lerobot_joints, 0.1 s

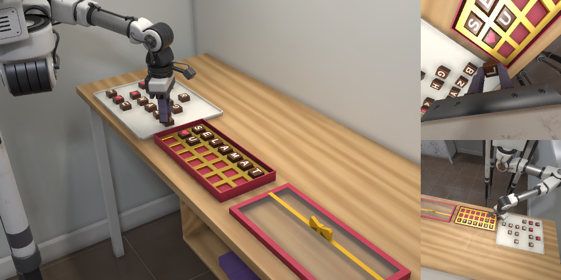R joints -75 99 96 135 -93 -79 -19, 580 52 69, 0 0 -100, -63 -78 0, 29. Torso joints 602. Base. Camera 62 -1114 706, 43 76 -50, 86 -51 -4
{"j1.pos": -75.3, "j2.pos": 99.4, "j3.pos": 95.8, "j4.pos": 134.5, "j5.pos": -92.7, "j6.pos": -79.1, "j7.pos": -19.5, "grip.pos": 27, "t1.pos": 602.1, "forward.pos": 0.0, "left.pos": 0.0, "turn_left.pos": 0.0}

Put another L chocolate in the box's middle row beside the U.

{"j1.pos": -65.4, "j2.pos": 98.5, "j3.pos": 95.9, "j4.pos": 132.7, "j5.pos": -92.3, "j6.pos": -79.8, "j7.pos": -7.7, "grip.pos": 25, "t1.pos": 603.3, "forward.pos": -0.2, "left.pos": 0.1, "turn_left.pos": 0.0}
